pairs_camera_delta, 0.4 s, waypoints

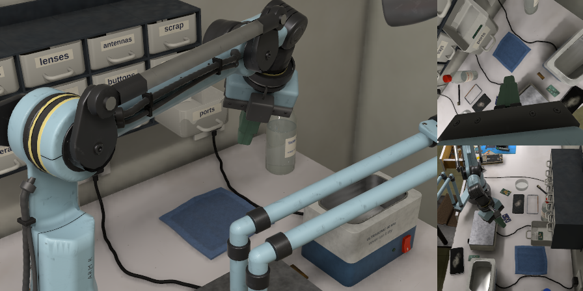R 40 -19 910, -18 61 77, 98 15 11, 0. Camera 693, -2 -87 -49

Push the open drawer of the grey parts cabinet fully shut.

position x=-18 y=+14 z=+68 rotation rx=-0.7 ry=-1.3 rz=+6.8
